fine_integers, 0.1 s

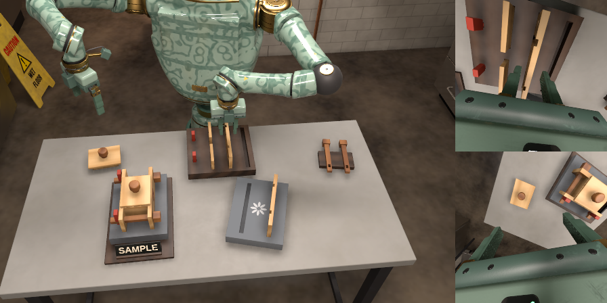R 481 -236 1169, 0 0 -100, 51 86 0, 110. L 317 146 976, 0 0 -100, -32 95 0, 36. Base. Camera 1300 371 1968, -66 -15 -74, -23 97 0
48115,-23642,116895,8257,30305,-30,11000,31746,14597,97554,5009,-30990,-64,3554,0,0,0

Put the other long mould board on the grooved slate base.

48114,-23643,116894,8259,30307,-30,11000,31785,14599,96714,5015,-31020,-17,3554,31,-10,1
